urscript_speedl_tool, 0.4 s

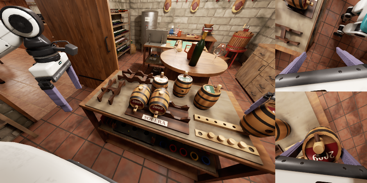R 614 402 231, 1 100 2, 60 1 -80, 123. L -281 284 284, 0 100 0, 18 0 -98, 128. Base. Head 20 42. Camera 555, 0 67 74, 100 0 0

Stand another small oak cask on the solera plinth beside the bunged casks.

speedl(in_tool([-0.073, -0.124, -0.093, 0.17, 0.52, -1.17]), a=5) # right
rq_move(30) # right
speedl(in_tool([0.000, 0.000, 0.000, 0.00, 0.00, 0.00]), a=5) # left
rq_move(0) # left
set_base([0.000, 0.000, 0.000])
set_head([0.00, 0.00])
